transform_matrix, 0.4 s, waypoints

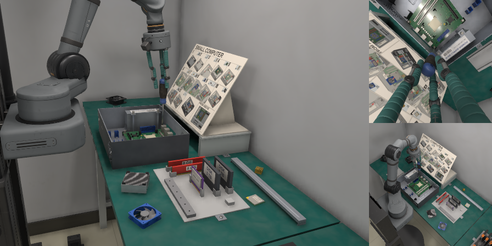R 477 229 207, 13 -5 -99, -99 5 -13, 35. Base. Camera 102 -894 491, 37 86 -35, 93 -37 5
matrix: -0.059 -0.990 0.126 0.477 -0.997 0.053 -0.051 0.229 0.044 -0.129 -0.991 0.207; gripper: 0.035
base: 0.000 0.000 0.000

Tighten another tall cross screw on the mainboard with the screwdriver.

matrix: -0.835 -0.548 0.041 0.479 -0.549 0.826 -0.128 0.231 0.037 -0.129 -0.991 0.205; gripper: 0.000
